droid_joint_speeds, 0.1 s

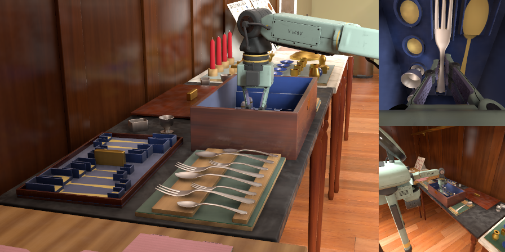R joints -85 100 82 105 78 95 62, 638 247 823, 0 0 -100, -100 -10 0, 10. Torso joints 543. Base. Camera 279 1524 1197, 37 -88 -28, -92 -38 -2

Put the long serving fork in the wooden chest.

[0.00, 0.00, 0.00, 0.00, 0.00, 0.00, 0.00, 0.82, 0.000, 0.000, 0.000, 0.00]
